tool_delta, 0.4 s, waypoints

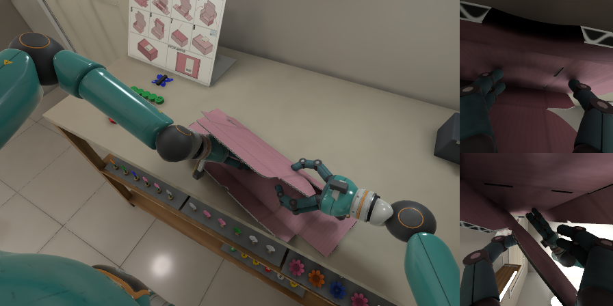R 115 492 276, -76 32 57, -58 7 -81, 56, tips 0 -34 137, 12 39 140, -12 39 140. L -13 538 392, 47 75 46, -74 6 67, 105, tips 0 62 146, 12 -61 147, -12 -60 146. Base. Camera 1320, -4 81 58, 100 4 0

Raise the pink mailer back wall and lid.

R478458485507489551524t500485511i500509507m500509507 L502503513502506502497t500497501i500498500m500500500 B500500500
